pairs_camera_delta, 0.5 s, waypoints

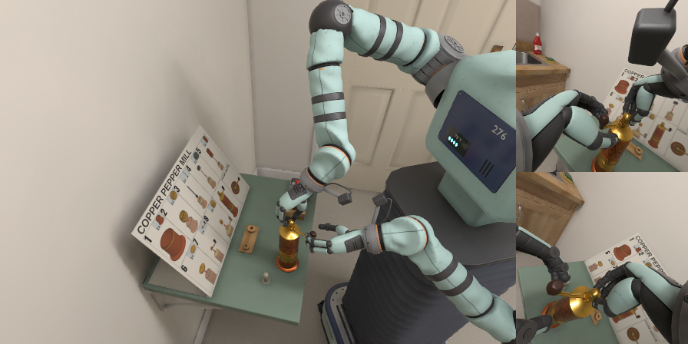R 81 122 771, 3 71 70, -97 19 -15, 4, tips 9 30 103, 20 52 106, 5 41 103. L 140 145 736, -56 -12 82, 75 -48 45, 32, tips 13 -17 105, 19 -62 105, 6 -62 105. Base. Camera 1686, -3 -71 -70

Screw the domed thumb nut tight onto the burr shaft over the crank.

R: position x=+0 y=+1 z=-1 rotation rx=-0.1 ry=-4.3 rz=-4.4 grip=+9 thumb thumb_x=+1 thumb_y=-6 thumb_z=+0 index index_x=+0 index_y=+6 index_z=+0 middle middle_x=+0 middle_y=+9 middle_z=+1 | L: position x=+1 y=+0 z=-1 grip=-1 thumb thumb_x=+0 thumb_y=+0 thumb_z=+0 index index_x=+0 index_y=+0 index_z=+0 middle middle_x=+0 middle_y=+1 middle_z=+0 | base forward=+0 left=+0 turn_left=+0.0
